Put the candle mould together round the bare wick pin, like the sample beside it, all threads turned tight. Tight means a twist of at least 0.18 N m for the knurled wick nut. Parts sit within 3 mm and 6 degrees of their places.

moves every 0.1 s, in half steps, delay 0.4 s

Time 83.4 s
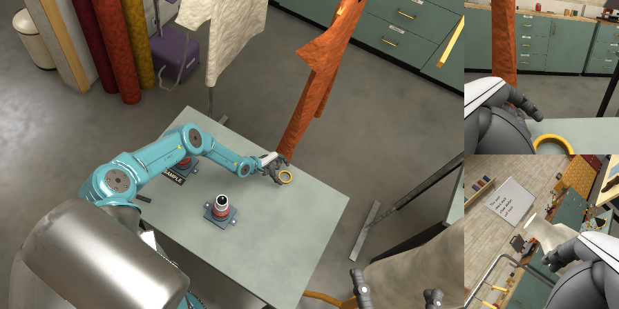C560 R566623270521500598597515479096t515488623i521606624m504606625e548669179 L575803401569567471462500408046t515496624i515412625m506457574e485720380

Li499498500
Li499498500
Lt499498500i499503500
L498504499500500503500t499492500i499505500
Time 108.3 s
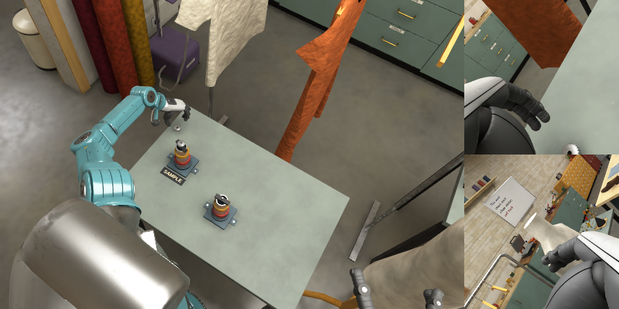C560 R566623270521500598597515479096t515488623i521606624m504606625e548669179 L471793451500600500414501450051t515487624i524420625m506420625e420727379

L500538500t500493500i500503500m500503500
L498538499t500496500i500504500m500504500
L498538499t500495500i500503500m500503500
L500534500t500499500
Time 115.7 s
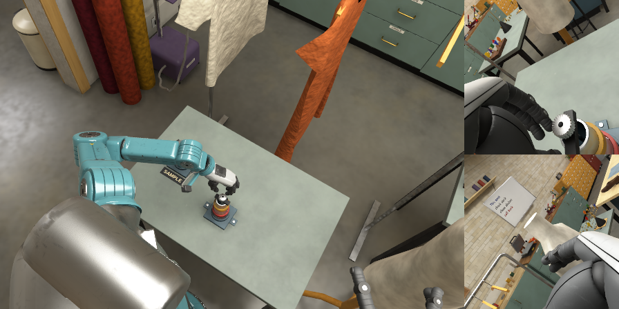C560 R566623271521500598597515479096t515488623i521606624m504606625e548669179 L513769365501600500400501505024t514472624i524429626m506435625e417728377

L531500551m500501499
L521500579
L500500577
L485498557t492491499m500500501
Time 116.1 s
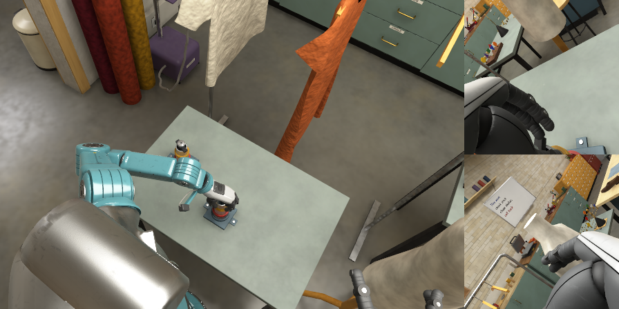C560 R566623270521500598597515479096t515488623i521606624m504606625e548669179 L515769355500600500400500506022t515472624i524435625m506435625e422733374

L472502500t498495499
L468500451
L480498423t501500500
L495502414
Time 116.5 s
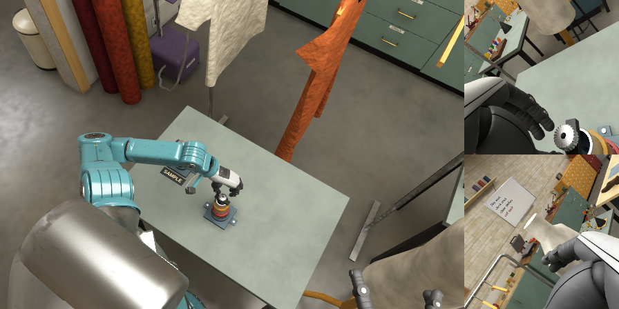C560 R566623271521500598597515479096t515488623i521606624m504606625e548669179 L516769369500600500400500506023t515473625i524435625m506435625e421727379

L511502445i500507499
L528500494i500501500m500505498
L532502546m500501499e526498518
L524502578e513480528
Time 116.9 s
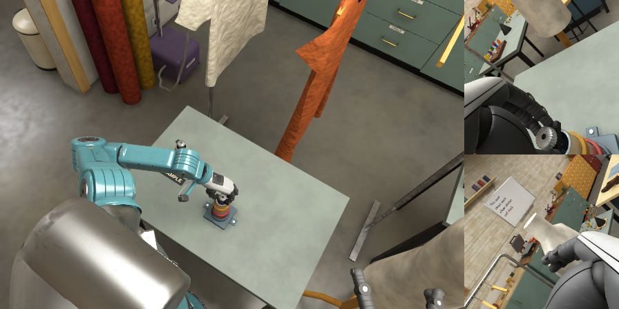C560 R567624271521500598597515479096t515488623i521606624m504606625e548669179 L513769357500600500400500506024t515472624i524434626m506431627e418731374

L503498577e492470527
L487496561t492492499
L472502506t496494499
L468502454t499498499
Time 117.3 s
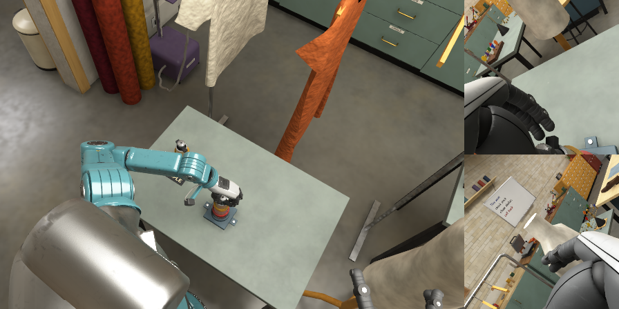C560 R566623270521500598597515479096t515488623i521606624m504606625e548669179 L517770362499600499400499506029t523479626i524435625m506435625e423731377

L477500423
L492500414t501500500
L509502441i500507498
L527500488i500502499m500506498
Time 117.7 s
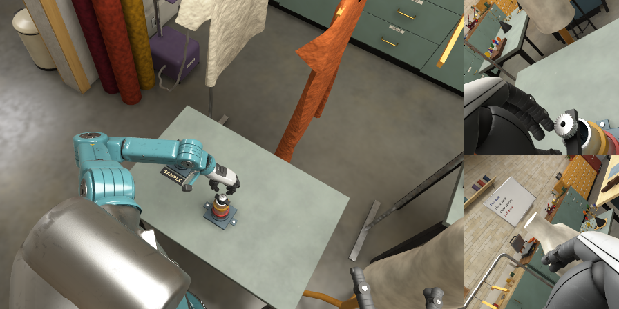C560 R566623271521500598597515479096t515488623i521606624m504606625e548669179 L513769366501600500400501505023t514471624i524431626m506435625e418728377

L531502541m500501500
L526500577
L504500578i500499501
L489498565t492494499
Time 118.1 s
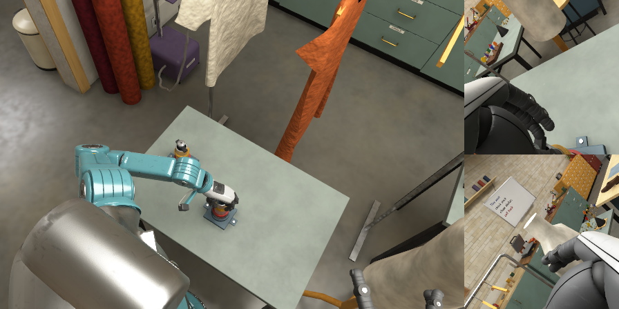C560 R566623270521500598597515479096t515488623i521606624m504606625e548669179 L515769355500600500400500506021t515471624i524436625m506435625e421733373

L474500510t495493498
L469500459t499498500e469508475
L476500427e483526463
L490502413e503534464
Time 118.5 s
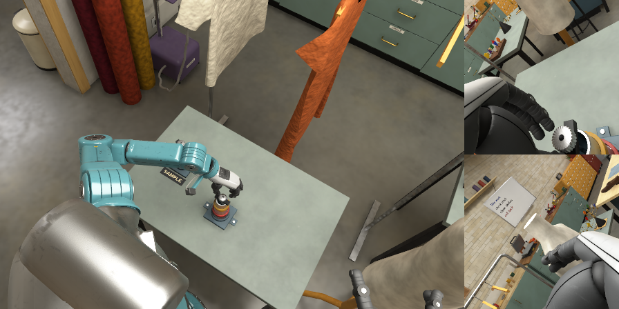C560 R566623270521500598597515479096t515488623i521606624m504606625e548669178 L516769369500600500400500506024t516473625i524434626m506435625e421728379

L509502438i499507498e522530479
L524500483i500502499m500507498
L531500538m500502500
L526500572
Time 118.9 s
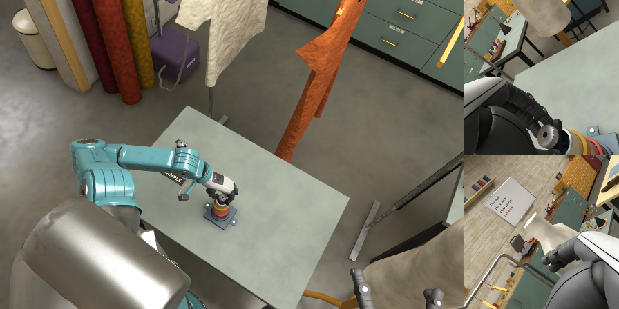C560 R567623271521500598597515479096t515488623i521606624m504606625e548669179 L512770357500600500400500506025t515471625i524433626m506429627e418732373

L505500571m500499500
L491498559t492495499
L492500529t494491498
Lt499498499
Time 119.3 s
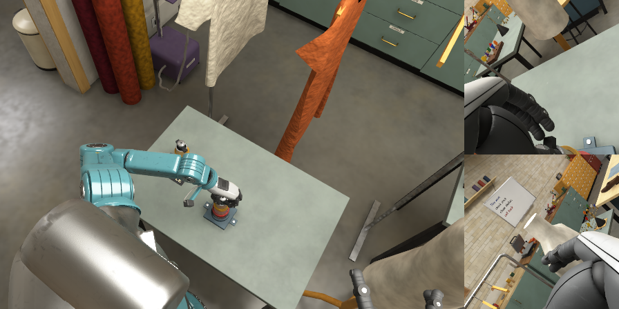C560 R566623270521500598597515479096t515488623i521606624m504606625e548669178 L517770361499600499400499506026t522477626i524435625m506435626e423732376

L498500499
hold
hold
hold
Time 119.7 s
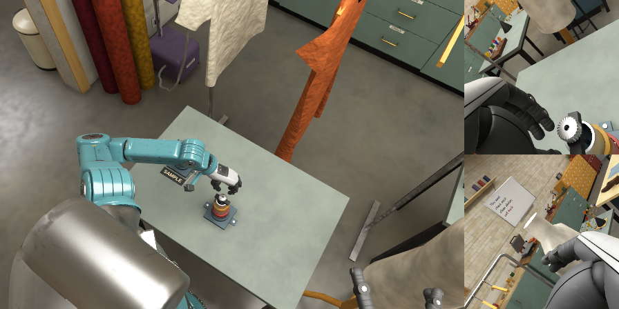C560 R566623271521500598597515479096t515488623i521606624m504606625e548669179 L516769369500600500400500506021t514471624i524435625m506434625e421728378

L486500486
L472500467
L476500440
L488502419
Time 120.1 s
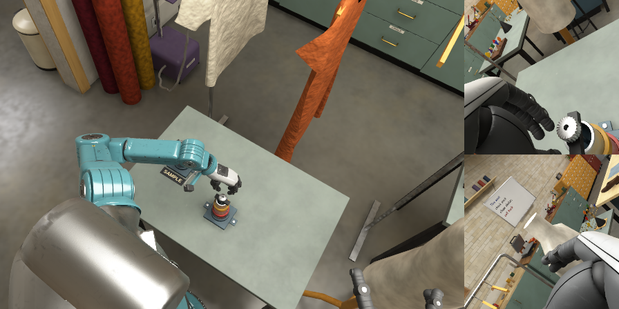C560 R566623270521500598597515479096t515488623i521606624m504606625e548669179 L516769369500600500400500506022t515472624i524435625m506434625e421728378

L506502435i499508499
L521500473i499502500m500508498
L532500528m500503499
L529502569i500499500m500501500
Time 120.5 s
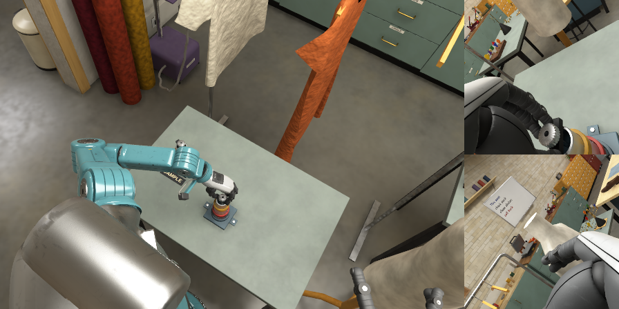C560 R567624271521500598597515479096t515488623i521606624m504606625e548669179 L513769358501600500400501505026t515472624i524433625m506428627e418731373

L510500580e502476530
L495496573e487476520
L480500528t495491499
L469502478t499497500
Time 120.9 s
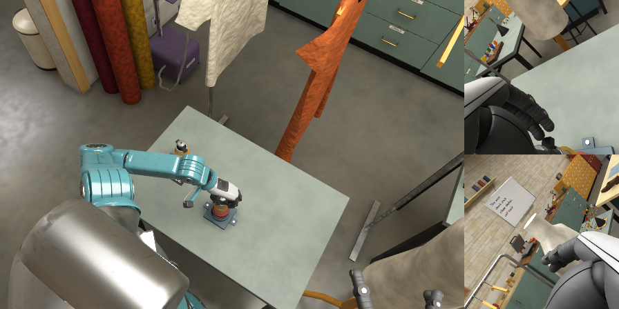C560 R566623270521500598597515479096t515488623i521606624m504606625e548669179 L517770361499600499400499506026t521476625i523435625m506435625e423732375

L470500435t500499500
L485500416
L502502430i500508499
L517502463
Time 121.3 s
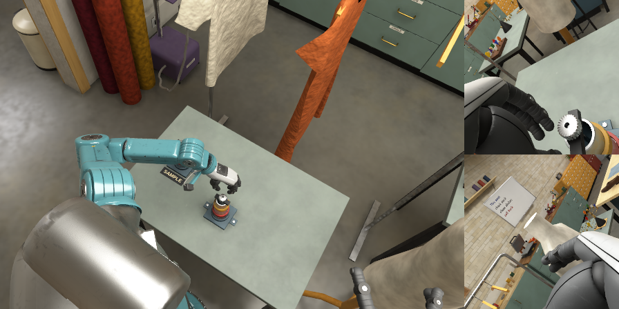C560 R566623271521500598597515479096t515488623i521606624m504606625e548669179 L514770367500600500400500506021t514471624i524434625m506435625e418729376

L529500518i500501500
L531500561t500501500
L516500579
L499498578
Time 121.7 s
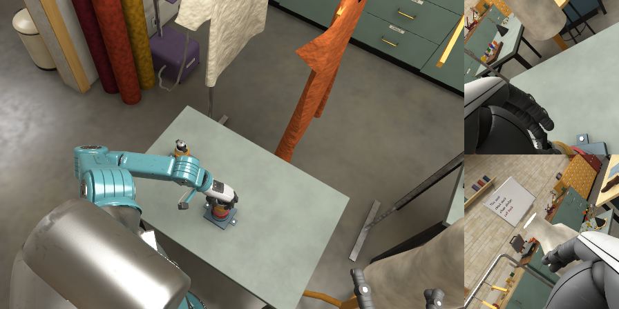C560 R566623270521500598597515479096t515488623i521606624m504606625e548669179 L514770355500600500400500506021t515471624i524435625m506434625e420734372

L483498540t493491498
L469502488t498496499
L471500441t500499500e473516466
L481500418
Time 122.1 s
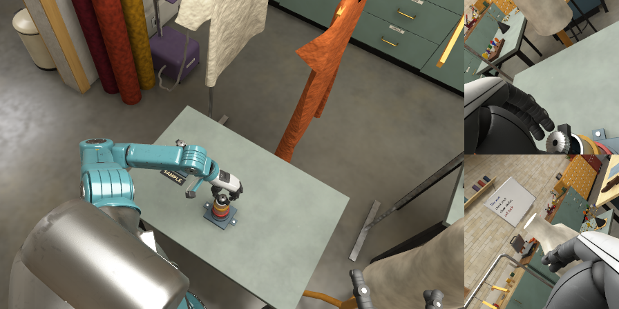C560 R566623270521500598597515479096t515488623i521606624m504606625e548669179 L517769368500600500400500506025t516475625i524435625m506435625e422730378

L497502423
L514502450i500504499
L529500505m500505499
L531502553m500501500
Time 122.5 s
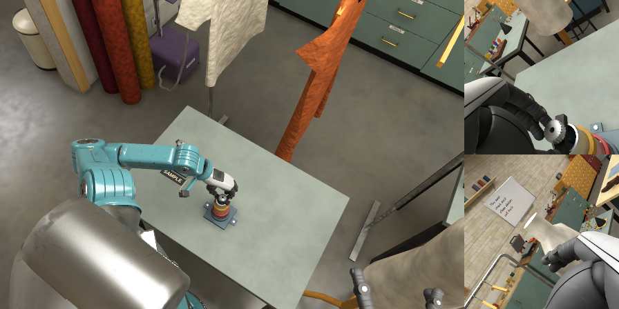C560 R566623271521500598597515479096t515488623i521606624m504606625e548669179 L513769361501600501400501505027t514472624i524431626m506428627e417732373

L519500579
L502498581
L487498548t493491498
L472502500t498496499
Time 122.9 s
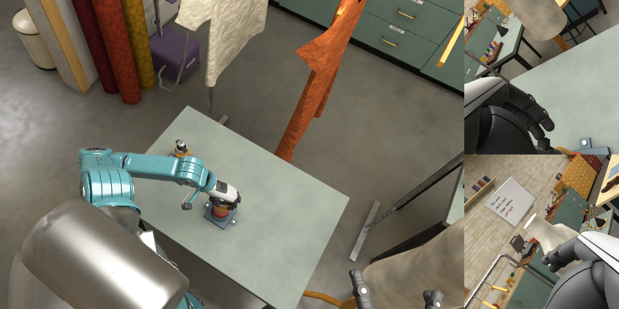C560 R566623270521500598597515479096t515488623i521606624m504606625e548669179 L517770359500600500400500506023t517474625i524435625m506435625e423734373

L470500451
L477500420
L494502418
L509502441i499506499m501505498
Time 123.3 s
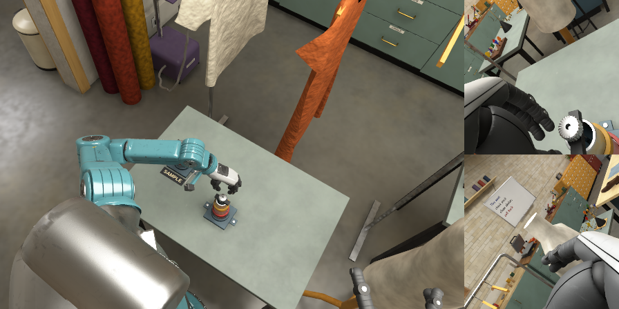C560 R566623271521500598597515479096t515488623i521606624m504606625e548669179 L514770369500600500400500506021t515472624i524435625m506435625e419729376

L525500494i500501500m500506498
L532500543m500501499e531500519
L524500576e516484528
L507500580t499500500
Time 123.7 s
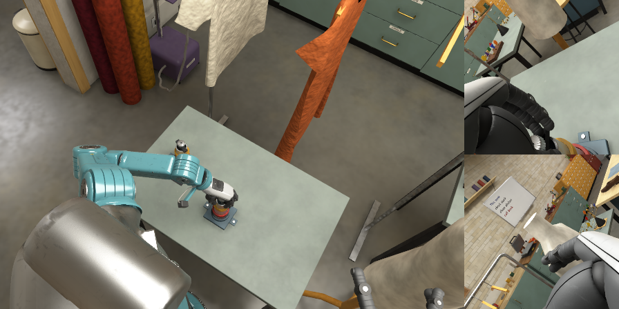C560 R566623270521500598597515479096t515488623i521606624m504606625e548669179 L513770355500600500400500506022t515471624i524435625m506434626e419734371

L488500562t492495499
L475502516t494493499
L470500461t499498500
L474498423
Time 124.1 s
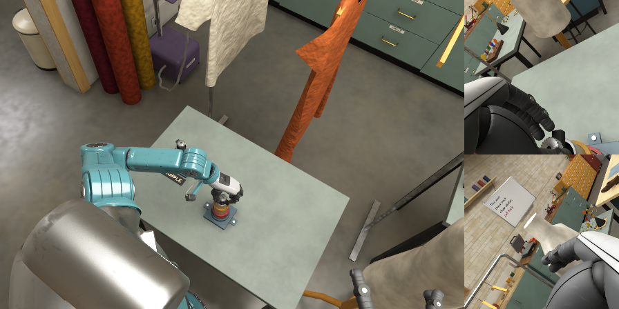C560 R566623270521500598597515479096t515488623i521606624m504606625e548669179 L517770367500600500400500505027t519477625i524435625m506435625e422732376

L491500418
L504504434i499508499m501502500
L511502496i500502500m500507499
L512502548m500502500
